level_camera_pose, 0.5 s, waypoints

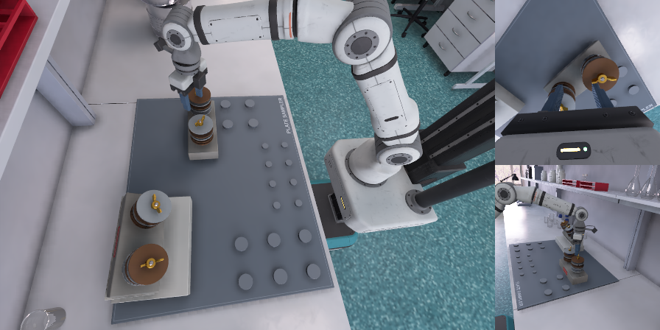R -116 539 497, 0 100 1, 47 -1 88, 56. Base. Camera 710, 9 89 45, 99 -10 0
R471635374500600501547499588056 B500500500

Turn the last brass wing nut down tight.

R466635383500600501542499591056
